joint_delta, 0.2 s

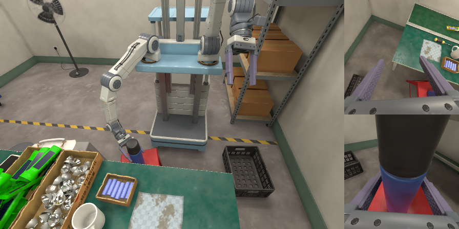R joints 29 102 67 94 65 12, 769 -207 593, 56 72 -40, 79 -61 0, 80. L joints 8 3 107 1 27 -162, 782 252 1153, 68 9 -73, 36 -91 22, 80. Torso joints 672. Camera 1254 91 1451, -70 -11 -70, -12 99 -3

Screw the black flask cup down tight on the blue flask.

R521487522483504491500
